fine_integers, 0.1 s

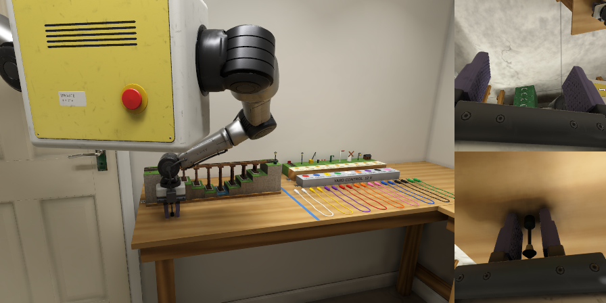R 323 47 15, 0 0 -100, 38 -92 0, 25. L 302 410 602, 0 0 -100, 0 -100 0, 94. Base. Camera -502 -285 444, 96 16 -24, 16 -99 0
32332,4695,1549,30788,6143,15,2538,30223,40958,60233,-31415,8,-6,9400,0,0,0

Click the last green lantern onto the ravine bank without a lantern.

32338,4684,1582,30810,6030,7,38,30221,40956,60234,-31415,2,-10,9400,-1,11,-1
